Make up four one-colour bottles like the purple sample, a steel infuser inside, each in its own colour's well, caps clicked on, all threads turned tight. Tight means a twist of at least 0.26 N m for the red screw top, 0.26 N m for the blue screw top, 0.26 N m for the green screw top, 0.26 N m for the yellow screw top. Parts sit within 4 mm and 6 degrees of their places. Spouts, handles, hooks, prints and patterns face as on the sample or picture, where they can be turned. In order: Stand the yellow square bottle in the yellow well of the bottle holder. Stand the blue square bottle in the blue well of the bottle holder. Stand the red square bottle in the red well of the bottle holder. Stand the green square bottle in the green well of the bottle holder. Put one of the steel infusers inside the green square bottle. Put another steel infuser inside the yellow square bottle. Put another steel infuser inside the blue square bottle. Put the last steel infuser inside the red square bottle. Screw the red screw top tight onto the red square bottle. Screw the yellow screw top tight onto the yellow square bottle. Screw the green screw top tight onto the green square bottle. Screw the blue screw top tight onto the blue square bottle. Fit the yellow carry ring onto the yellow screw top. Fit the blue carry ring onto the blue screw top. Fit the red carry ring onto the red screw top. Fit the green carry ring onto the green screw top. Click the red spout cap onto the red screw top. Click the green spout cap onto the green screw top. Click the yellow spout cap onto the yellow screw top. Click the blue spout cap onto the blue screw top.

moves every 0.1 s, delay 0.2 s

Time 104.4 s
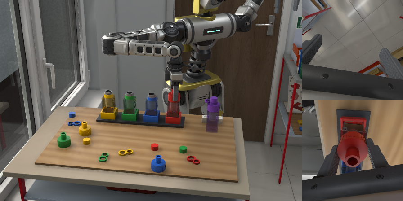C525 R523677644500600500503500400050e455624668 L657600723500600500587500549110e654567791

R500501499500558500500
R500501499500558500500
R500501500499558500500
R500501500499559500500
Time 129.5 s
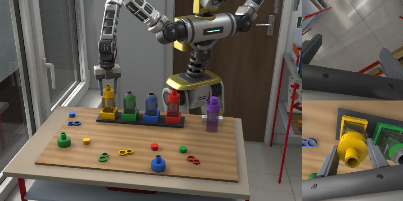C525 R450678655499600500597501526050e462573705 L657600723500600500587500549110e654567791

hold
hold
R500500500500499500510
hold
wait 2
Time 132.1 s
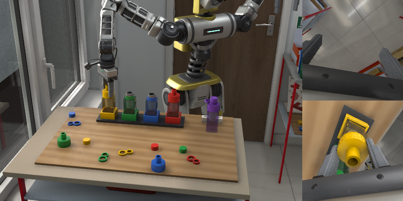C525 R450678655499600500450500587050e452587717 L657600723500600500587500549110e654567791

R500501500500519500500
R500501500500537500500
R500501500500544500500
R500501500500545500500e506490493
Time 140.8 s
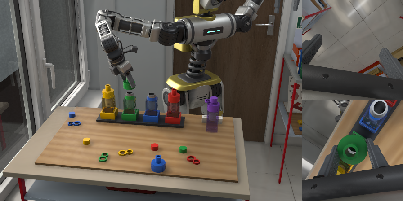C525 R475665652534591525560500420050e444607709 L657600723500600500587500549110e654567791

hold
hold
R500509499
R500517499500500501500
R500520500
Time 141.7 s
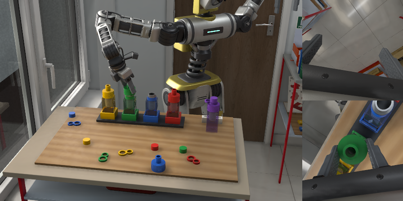C525 R475673652533591525560501420050e444608707 L657600723500600500587500549110e654567791

hold
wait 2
R500500500
hold
hold
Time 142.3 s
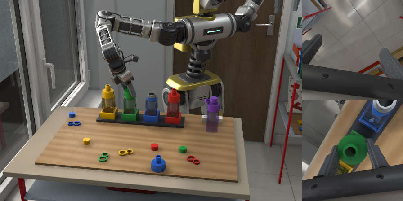C525 R475675652533591525560500420050e444608707 L657600723500600500587500549110e654567791

hold
R500500500500500500514
hold
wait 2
R500500500499498502500
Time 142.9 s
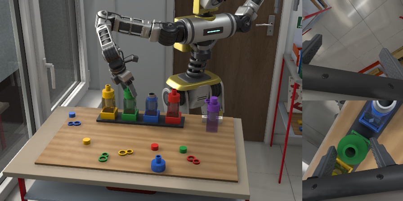C525 R475675652533591525560500420064e444608707 L657600723500600500587500549110e654567791

R499501500495494506500
R499501500492490509500
R499501500490489510500
R499501499490489511500
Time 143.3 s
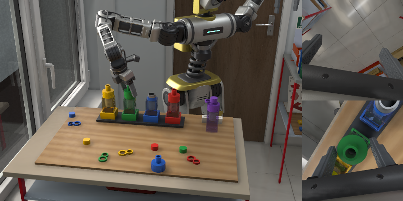C525 R475676652526594522565500424064e444608707 L657600723500600500587500549110e654567791

R499501499489488511500
R499501499489488510500
R499501499490489508500
R499501499491491506500
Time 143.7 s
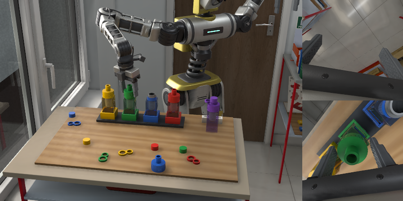C525 R475676652508599510577500436064e445605711 L657600723500600500587500549110e654567791

hold
R500500499499499501500
hold
R500500500500500500481
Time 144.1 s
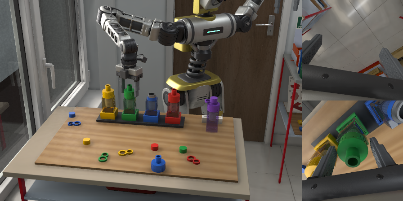C525 R474676651501600500583499445064e445604715 L657600723500600500587500549110e654567791

hold
hold
hold
hold
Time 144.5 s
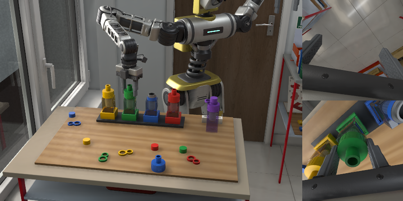C525 R474676651500600500583500445050e445604715 L657600723500600500587500549110e654567791

hold
R500501500500523500500
R500502500500546500500e500499500
R500502500500555500500
R500502500500556500500
R500502500500556500500
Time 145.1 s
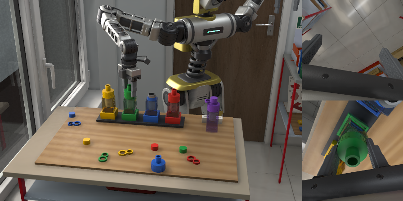C525 R474676651500600500552500415050e445604715 L657600723500600500587500549110e654567791

R500502500500556500500e501497499
R500502500500556500500
R500502500500555500500
R500502500500555500500
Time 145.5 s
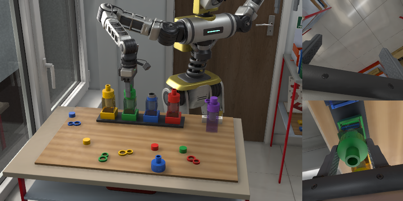C525 R474676651500600500472500404050e446601715 L657600723500600500587500549110e654567791

R500502500500556500500e502496497
R500502499500556500500
R500502499500556500500
R499502500500556500500
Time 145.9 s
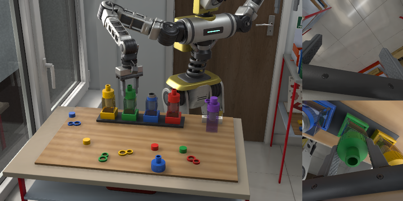C525 R475677651500600500411500455050e447599714 L657600723500600500587500549110e654567791

R499502500500556500500e502495498
R500502499500556500500
R500502499500555500500
R499502500500555500500
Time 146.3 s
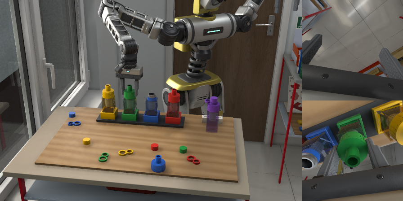C525 R475677651500600500407500536050e448596713 L657600723500600500587500549110e654567791

R499502500500556500500e503494498
R499502499500556500500
R499502499500556500500
R499502500500556500500e504492496
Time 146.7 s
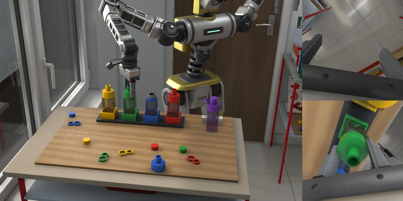C525 R475677651500600500463500593050e449592712 L657600723500600500587500549110e654567791

R500502500500556500500
R499502500500556500500
R499502500500552500500e505491496
R499502500500533500500
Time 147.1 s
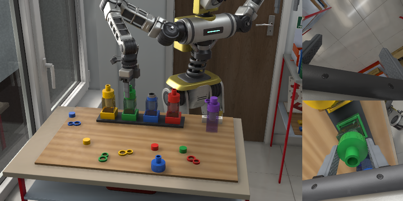C525 R475677651500600500544500590050e451589711 L657600723500600500587500549110e654567791

hold
hold
hold
R500501500500500500510
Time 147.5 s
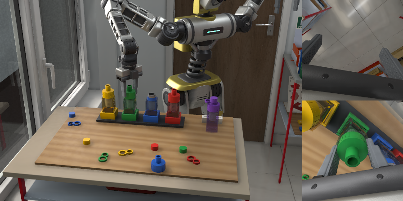C525 R475677651500600500575500566050e452586710 L657600723500600500587500549110e654567791

R500500500500496500500
R500500500500475500500
R500500500500453500500
R500500500500442500500e493512504
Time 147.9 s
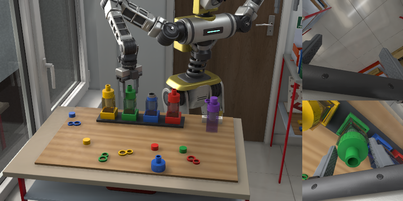C525 R474677651500600500571500571060e452586710 L657600723500600500587500549110e654567791

R499500500500441500500
R500500500500441500500
R500500500500440500500e496510503
R500500500500440500500
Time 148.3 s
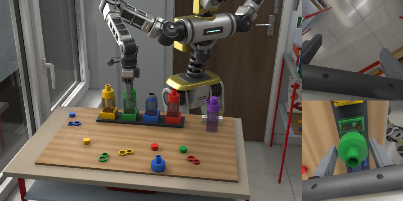C525 R474677651500600500494500600060e450590711 L657600723500600500587500549110e654567791

R500500500500441500500
R500500500500441500500e496509503
R500500500500440500500
R500500500500440500500
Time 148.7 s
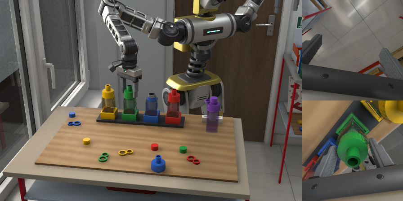C525 R474677651500600500419500559060e449594712 L657600723500600500587500549110e654567791

R500501500500441500500e497508502
R500500499500441499500
R500500500500440499500
R500500500500440500500e498507501
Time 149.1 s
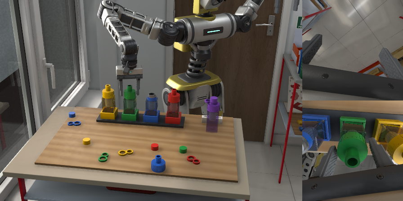C525 R474677651500600500403500474060e447598713 L657600723500600500587500549110e654567791

R500500500500441500500
R500500500500441500500
R500500500500440500500e498507501
R500500500500440500500
